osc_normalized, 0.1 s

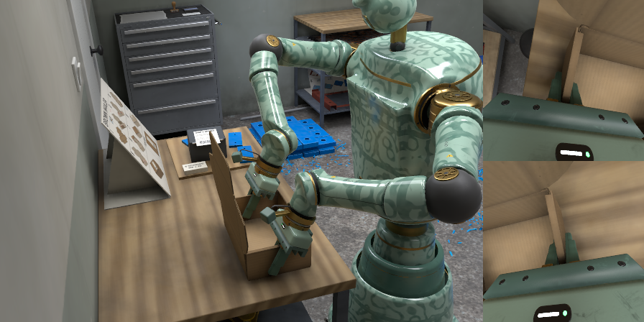R 515 39 30, 47 2 -88, 1 -100 -1, 9. L 515 264 22, 45 0 -89, 1 -100 0, 9. Base. Camera 758 1082 736, -20 -87 -46, -97 25 -6

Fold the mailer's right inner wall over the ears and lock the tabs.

[0.000, 0.000, 0.000, 0.000, 0.000, 0.000, 1.00, 0.000, 0.000, 0.000, 0.000, 0.000, 0.000, 1.00, 0.000, 0.000, 0.000]
